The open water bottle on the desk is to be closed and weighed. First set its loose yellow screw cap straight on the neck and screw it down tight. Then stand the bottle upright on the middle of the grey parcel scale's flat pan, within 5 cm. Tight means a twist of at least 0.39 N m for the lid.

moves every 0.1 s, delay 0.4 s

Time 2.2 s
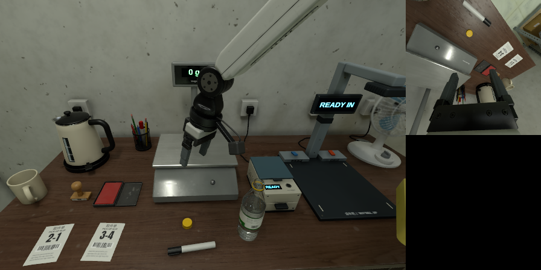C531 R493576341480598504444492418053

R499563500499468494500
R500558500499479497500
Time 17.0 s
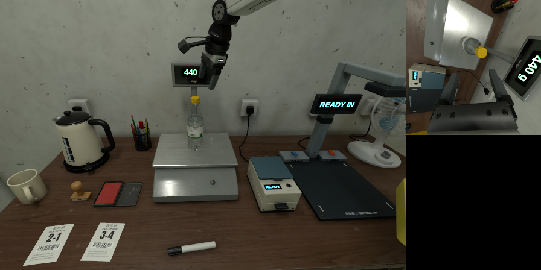C531 R503543400476594525452467581059

hold
hold
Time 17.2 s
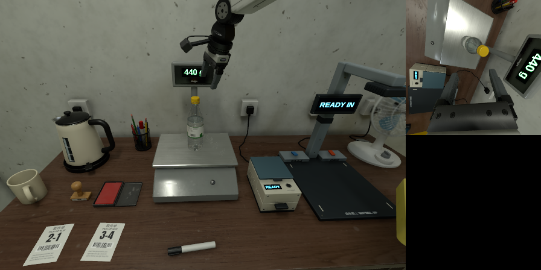C531 R503543400476594525452466581059

hold
hold
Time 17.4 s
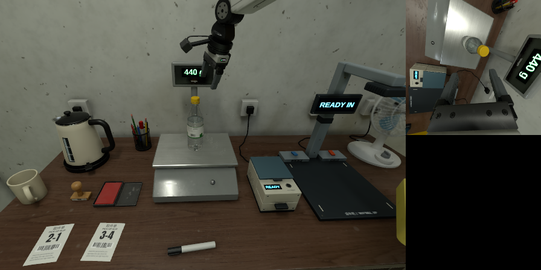C531 R503543400476594525452466581059

hold
hold
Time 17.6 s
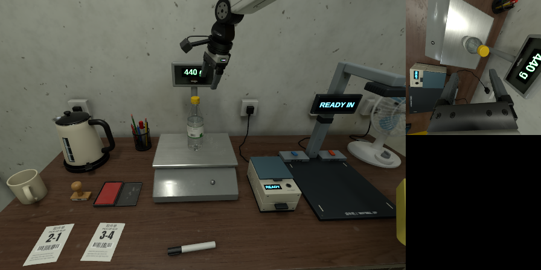C531 R503543400476594525452467581059

hold
hold
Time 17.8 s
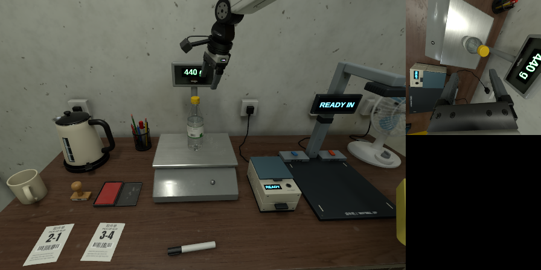C531 R503543400476594525452467581059

hold
hold
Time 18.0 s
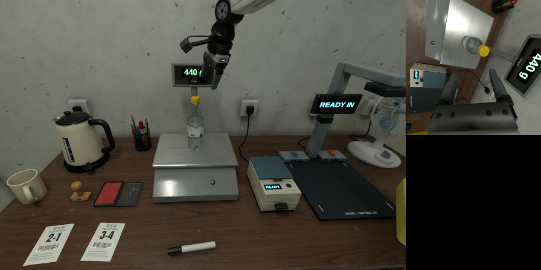C531 R503543400476594525452467581059

done
